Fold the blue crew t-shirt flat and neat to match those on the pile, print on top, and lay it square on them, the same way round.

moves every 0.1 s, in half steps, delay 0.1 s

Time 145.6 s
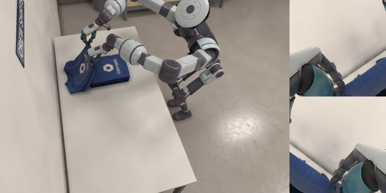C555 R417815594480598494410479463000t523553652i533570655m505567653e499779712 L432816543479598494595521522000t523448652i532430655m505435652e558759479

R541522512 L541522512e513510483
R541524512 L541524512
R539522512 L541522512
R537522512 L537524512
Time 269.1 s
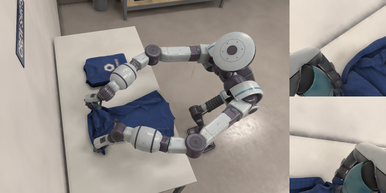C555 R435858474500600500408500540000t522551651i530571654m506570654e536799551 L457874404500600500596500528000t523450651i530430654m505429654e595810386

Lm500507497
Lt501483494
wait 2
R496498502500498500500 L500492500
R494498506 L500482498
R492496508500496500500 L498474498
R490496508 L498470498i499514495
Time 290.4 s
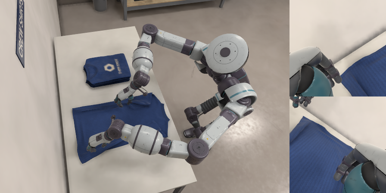C555 R491845476499600500404500472032t522533652i530583654m506586654e531792599 L455845394500600500596500528036t522470653i530414655m506413655e592797372

R516500491t500497501i500503501 L494502498
R529502485500496500500 L484504497500496500500
R537504478t500503500i500499500m500499500 L476510495500494500500
R541504476500496500500t500501500i500499500 L474512491500494500500e477494521
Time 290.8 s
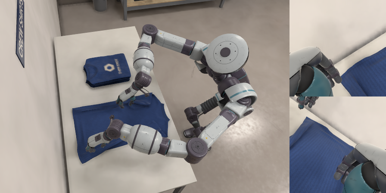C555 R495845473500600500405500470036t521530653i530586655m506586654e531792598 L453845394500600500595500530036t522470653i530414655m506414654e591797373

R547506474500494500500 L474514493500494500500e475496523
R549508472500494500500t500499500 L472512491500492500500
R551512468500494500500m500501500 L472518493500492500500
R551516466500494498500m499500500 L472522491498492500500
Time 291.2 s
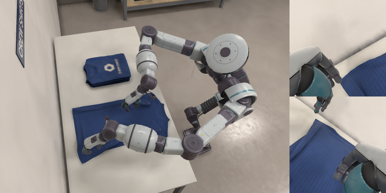C555 R505846468499600500406500467034t521531653i530585655m506585654e529792594 L447848393501600501594499535036t522470653i530414655m506414654e586797378

R551518468500494498500 L472526491498492502500
R551520468500494500500 L472526493498490502500
R551522466500494500500 L476528493500490500500
R549524466500492500500t500501500m501500500 L478528493500492500500t500501500i500499499m500499500
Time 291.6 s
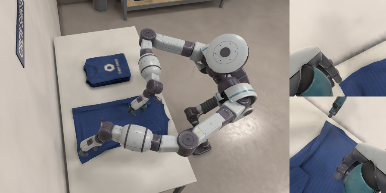C555 R515850460500600500407500463035t521530653i530585655m505585654e528793587 L441853391500600500591500541036t522470653i530414655m506414654e580800384

R545526466500492500500 L478530493498492502500
R543526466500492500500e494506460 L478532495498492502500
R542530464500494498500e494504458 L482534497500492500500
R540532464500492498500i500499500m500499500e494514458 L486536495500494500500
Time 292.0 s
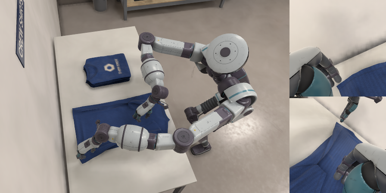C555 R525856453500600500409500458034t521531653i530585655m506585654e526795579 L437860390500600500589500546038t521471653i530413654m506413654e576803390

R535538468500492500500t500502500i500497500e494524464 L490538496498496500500
R527542475500492500500t500500501i500499500e495524476 L494540498498496500500
R515542485 L496536500
R506542494 L500534500
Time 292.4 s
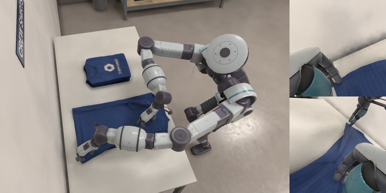C555 R531864447500600501412500453032t521532654i529584655m506585654e525799572 L435868389501600500587499549038t521471653i530413654m506413654e573807394

R500542500t500500499 L500530500500500502500e498510500
R500542502 L500528500
R500526500 L500518500
hold
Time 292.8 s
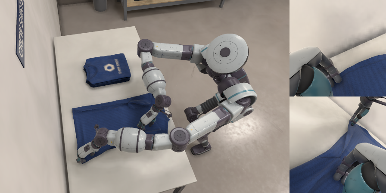C555 R532872446500600501412500453032t521532653i530584655m506584654e524804571 L435874389500600500587500549038t521471653i530413654m506413654e573810394

hold
R500504500500498500500
Rt500504500i500497500m500499500 Li500500501
Rt501508499i500495499m500498500
Rt501509498i500493498m500497499
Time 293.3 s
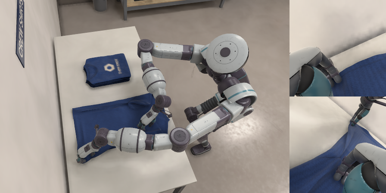C555 R532872446500600500412500452031t521532653i529583655m506584654e524805571 L435874389500600500587500549038t521471653i530413654m506413654e573810394

Rt500505499i500495499m500498500
Rt500501500i500499500 L500504500t500501500
Rt500498501 Lm499500500
hold
Rt500498501 Lt500499500i500501499m500501500
Rt500498501i500501501 Lt500496499i500504499
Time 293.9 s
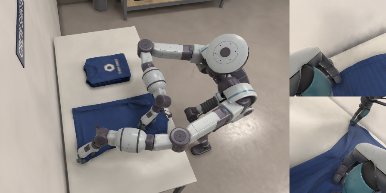C555 R532872446500600500412500452022t522538652i529578654m506581654e524805571 L435874389499600500587501549038t521472653i530413655m505413654e573810394

Rt500498501i500502501 L502504502t501489498i500508498m501503499
Rt500501500i500501500 L504502504t501483496i500512497m500505498
Rt500507499i500497499m500498500 L506502504t502482495i500512497m500506498
Rt501514496i500493498m500496499 L506502502t501487496i500508498m500505499
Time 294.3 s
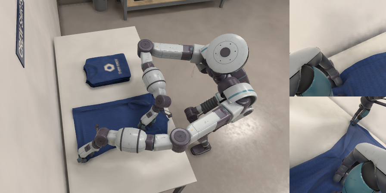C555 R532872446500600500412500452022t522538653i529579654m506581654e524805571 L436874390500600500587500549018t522459650i530424652m506417653e574810394

Rt502518494i500489497m500494498 L504500502t501492498i500505499m500504500
Rt501515495i500490497m500494498 L504500502t500495500i500503500m500503500
L504500502t500495500i500504500m500503500
Ri500494499 L506500502t500494499i500505499m500504500
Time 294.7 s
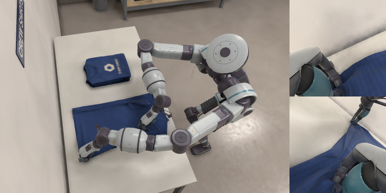C555 R532873446500600500412500452001t523552649i529572652m506575652e524805571 L437874390500600500587500549004t523450649i530429652m506422652e575810392

Ri500493498m500498500 L504500504t500493498i500506499m500504500
Rt501507498m500497500 L504500504t500492497i500507498m500504499
Rt501508498i500492498 L504502504i500508498m500504499
Rm500498500 L506502502t500491498i500508498
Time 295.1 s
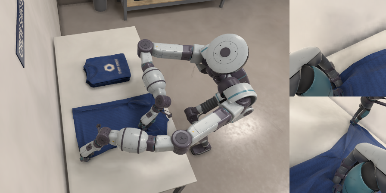C555 R532872446500600500412500452000t523553649i530571653m506572652e524805571 L438874391500600500587500549001t523450649i530430652m506426652e576810391

Rt501509497i500491497m500498500 L506502502m500503500
Ri499490497m500497500 L504502502t501490497i499509497m500503500
Rt501510497 L504502502t501489496i499511496m500504499
Lm500504499
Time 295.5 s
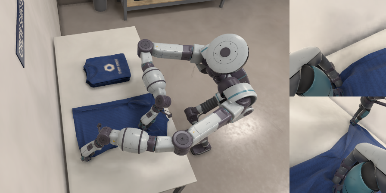C555 R532872446500600500412500452000t522553650i529571653m506570652e524805571 L439874391500600500587500549000t523449650i530430653m506428653e576810389

Rt501511496i500489496m500498499
Rt501512496m500497499
Lt501488496m501503499
hold
Ri500488496 Li500512496
R500500500 L500500500m500504499
R498494500m500497499 L498492500
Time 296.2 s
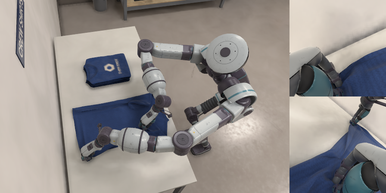C555 R532872446500600500412500452000t522553651i530571654m506569652e524805571 L439874391500600500587500549000t523449651i530430654m506429653e577810389

R498484500i499488496 L498482502
R498476502t502512495 L498470504500502500500t501487496i499512496
R498472504t502513495i499488496 L498464506500504500500
R496472506 L496462508500504500500t501486495i500513496m500504499e498476502
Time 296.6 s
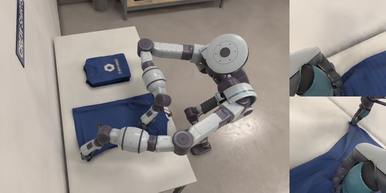C555 R531869447500600500412500452000t522553651i530570654m506568652e524803571 L439870392500600500588500548000t523449651i529430654m506431653e577808389

R494474508 L494464510500504500500i500514495
R493478512i499488495m500497499 L493466514500504500500t501485494m500504498
R491482514500498500500 L493470518i499514495m500504498
R491486516 L493476518500502500500
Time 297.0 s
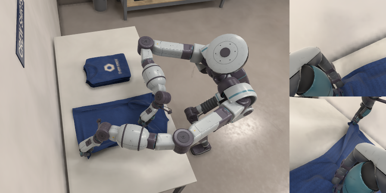C555 R530864449500600500412500452000t521553651i530570654m506568652e525800574 L438863394500600500589500546000t522449651i530431654m506431653e576804390

R491490516500498500500 L493482516500504500500
R494494510 L496490510m500504498
hold
L500500500
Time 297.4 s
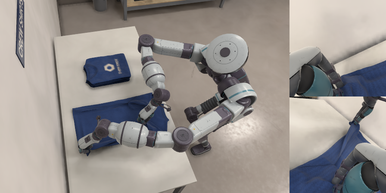C555 R529862451500600500413500451000t521553651i529570654m506568652e525799578 L437859397500600500590500544000t522450651i530431655m506432653e575803391

hold
hold
hold
R500500502 L500500502
L500500502
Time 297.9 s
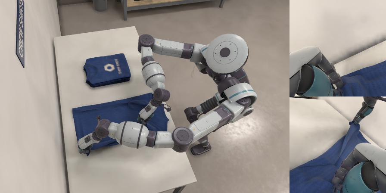C555 R529862451500600500413500451000t521553651i529570654m506568652e525799578 L437859397500600500590500544000t522450651i530431655m505432653e575803391

hold
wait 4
R494496508 L496492510
R491494516500498500500 L493486518500502500500
R487494523 L491480526500506500500
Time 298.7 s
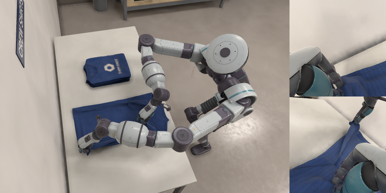C555 R528861452500600500413500451000t521553651i529570654m506568652e525799579 L436858399500600500590500544000t522450651i530431655m505432653e575803392

R487496527500498498500 L491480528500506500500
R483496527500498498500 L489484532500506500500
R481496529500498500500 L488490535500506500500
R481498531500496500500 L486498539500508500500e483494523
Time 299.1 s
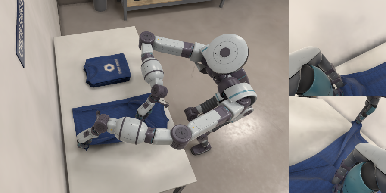C555 R525860458500600500414500449000t521553651i529570654m506568652e527799585 L434855405500600500592500540000t522450651i530431655m505432653e573801395

R481500533 L486504541500508500500
R481504533500496500500 L486512543498508500500
R483508533e510500542 L484518545500508500500
R483512533500496500500e512500540 L484524543500506500500
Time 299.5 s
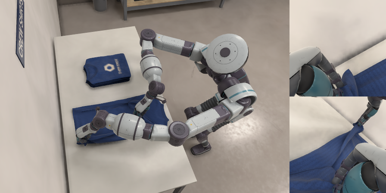C555 R521861465500600500415500447000t521553651i529570654m506568652e529799593 L432856414500600500594500535000t522450651i530431655m505432653e570801400

R483514531500496500500 L486528541500506500500
R483516529 L488528537500506500500
R485520527500498500500 L491532532500504500500
R485518523 L489530529500504502500
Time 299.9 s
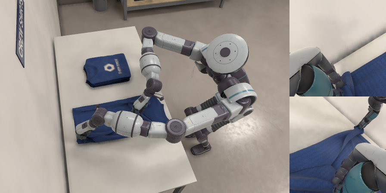C555 R518864471500600500416500445000t521553651i529570654m506568652e531800601 L429862422501600500595499531000t522450651i530431655m505432653e567804405

R487518521500498500500 L491530524
R489518521500498500500 L493530522500502500500
R493516516 L495526518500502500500
R496508510 L496514510
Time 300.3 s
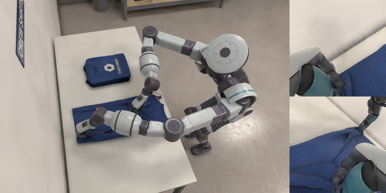C555 R515868476500600500417500444000t521553651i529570654m506568652e533802606 L427868427500600500596500529000t522450651i530431655m505432653e565808409

hold
hold
hold
hold
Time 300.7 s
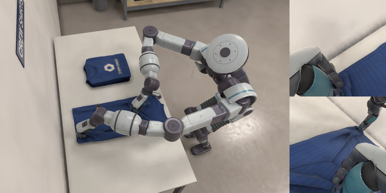C555 R515868476500600500417500444000t521553651i529570654m506568652e534803608 L427869428500600500596500529000t522450651i530431655m505432653e565809410

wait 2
R502504496
R504508494
R506514492
R508514492
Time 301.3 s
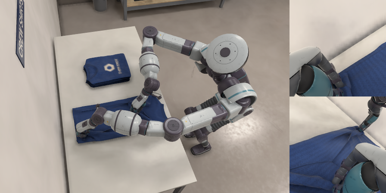C555 R516869476500600500417500444000t521553651i529570654m506568652e533803607 L427869428500600500596500529000t522450651i530431655m505432653e565809410

R508514494
R506512494
R504508496t502508497i500492497m501500500
Rt501497500i500499499m500504501
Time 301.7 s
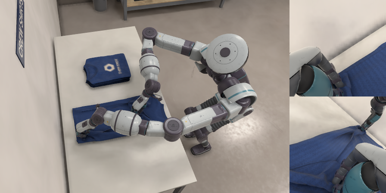C555 R517872474500600500417500444000t521553651i529570654m506568652e533805605 L427869428500600500596500529000t522450651i530431655m505432653e565809410

Rt500490502i500503500m500506502
Rt500489503i500504501m500506502
Rt500491503i500505502
R500500500t500494501i500505501m500504501
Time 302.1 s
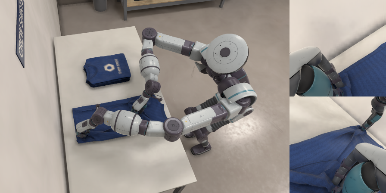C555 R517872474500600500417500444007t521545652i530572654m506573654e533805605 L427869428500600500596500529000t522450651i530431655m505432653e565809410

Rt500494501i501505501m500505501
Rt500495500i501505500m500505501
Rt500496500
Rm499502500
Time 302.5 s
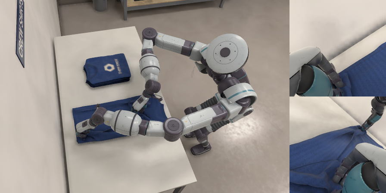C555 R517872474500600500417500444019t521538654i530577655m506578655e533805605 L427869428500600500596500529000t522450651i530431655m505432653e565809410

Rt500496500i500504500m499504500
Rt500496500
Rt500494500i499506500m500505500
Rm500504500
